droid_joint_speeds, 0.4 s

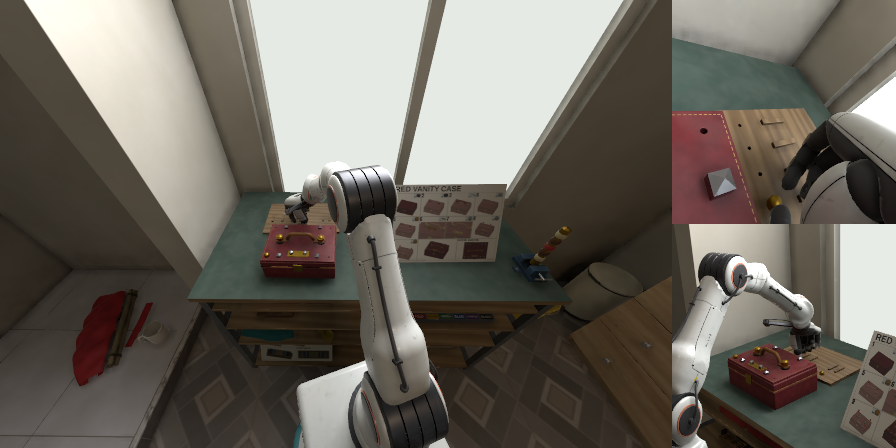R joints 0 36 90 31 26 -59, 778 73 26, 2 1 -100, 93 38 2, 9, tips 24 45 155, 25 88 156, 9 62 105, -14 57 94, -30 56 84. Torso joints 496. Base. Camera 22 131 709, 70 -22 -68, -30 -95 0

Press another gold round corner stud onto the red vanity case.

[0.00, 0.04, 0.00, 0.07, -0.04, -0.05, 0.94, 0.000, 0.000, 0.000, 0.000, 0.000, 0.000, 0.000, 0.000, 0.000, 0.000, 0.000, 0.000, 0.000, 0.000, 0.000, 0.000, 0.000, 0.000, 0.000]
